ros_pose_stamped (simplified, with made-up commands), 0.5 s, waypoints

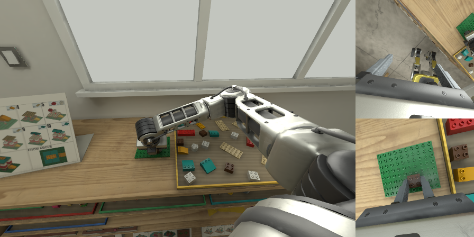R 476 -164 31, 37 -21 -91, -49 -87 0, 31. L 338 221 397, 0 0 -100, 0 -100 0, 110. Base. Head -33 35. Camera 114 -48 458, 69 -45 -57, -54 -84 0
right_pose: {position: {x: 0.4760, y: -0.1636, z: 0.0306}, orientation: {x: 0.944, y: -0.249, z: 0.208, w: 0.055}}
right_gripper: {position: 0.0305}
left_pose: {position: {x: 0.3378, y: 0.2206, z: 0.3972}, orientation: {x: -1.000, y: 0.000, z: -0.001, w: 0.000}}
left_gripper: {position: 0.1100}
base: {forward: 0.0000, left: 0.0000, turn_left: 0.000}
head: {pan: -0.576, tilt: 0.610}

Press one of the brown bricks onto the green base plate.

right_pose: {position: {x: 0.4763, y: -0.1627, z: 0.0293}, orientation: {x: 0.944, y: -0.249, z: 0.208, w: 0.056}}
right_gripper: {position: 0.0425}
left_pose: {position: {x: 0.3378, y: 0.2209, z: 0.3971}, orientation: {x: -1.000, y: 0.000, z: -0.001, w: 0.000}}
